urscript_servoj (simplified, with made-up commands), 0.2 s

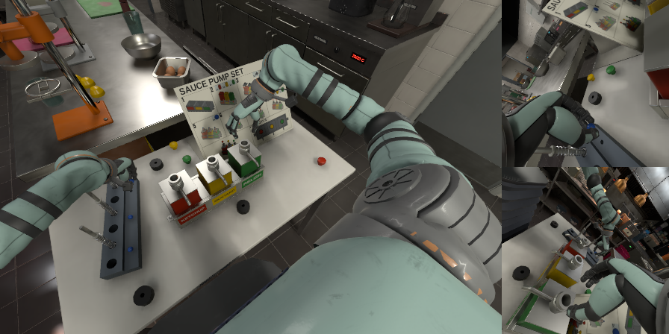R joints 30 63 -16 100 126 -97 -18, 440 -299 236, 0 0 -100, 26 97 0, 44, tips 12 11 105, 18 67 106, 3 67 106. L joints 60 28 -63 76 60 -62 43, 568 37 115, 5 8 -100, -82 58 0, 8, tips 13 -26 104, 17 -47 106, 3 -47 106. Torso joints 334. Base. Head -36 51. Camera 77 -46 656, 47 -37 -80, -59 -81 3
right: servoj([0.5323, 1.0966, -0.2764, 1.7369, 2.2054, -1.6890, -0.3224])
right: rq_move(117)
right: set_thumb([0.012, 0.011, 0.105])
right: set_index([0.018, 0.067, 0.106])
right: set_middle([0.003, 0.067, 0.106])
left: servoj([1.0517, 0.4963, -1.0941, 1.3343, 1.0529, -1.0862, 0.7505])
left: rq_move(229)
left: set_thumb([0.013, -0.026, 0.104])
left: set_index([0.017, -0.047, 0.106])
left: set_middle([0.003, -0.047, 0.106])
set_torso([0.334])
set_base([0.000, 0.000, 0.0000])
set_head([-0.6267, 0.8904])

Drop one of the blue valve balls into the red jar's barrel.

right: servoj([0.5323, 1.0961, -0.2763, 1.7352, 2.2055, -1.6895, -0.3238])
right: rq_move(115)
left: servoj([1.1038, 0.5522, -1.0988, 1.4326, 1.3453, -1.0503, 0.3374])
left: rq_move(255)
left: set_thumb([0.014, -0.033, 0.102])
left: set_index([0.017, -0.043, 0.104])
left: set_middle([0.004, -0.044, 0.104])
set_base([0.000, 0.000, 0.0001])
